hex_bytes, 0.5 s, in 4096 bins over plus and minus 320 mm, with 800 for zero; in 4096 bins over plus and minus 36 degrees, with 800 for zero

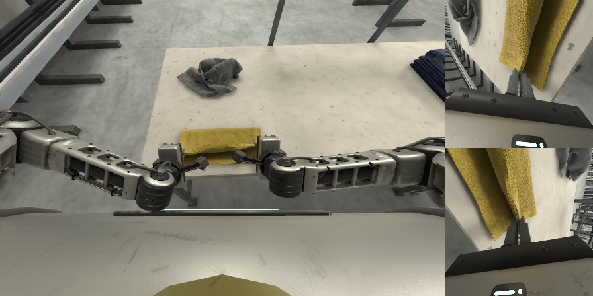R 118 432 235, -3 70 72, -4 -72 70, 4. L -134 434 211, -4 70 71, 3 72 -70, 4. Base. Head 0 62. Camera 1276, 0 88 47, 100 0 0

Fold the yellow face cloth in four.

8007897F6860818817FFF8028668037A57FF7E3F6F800800800800800
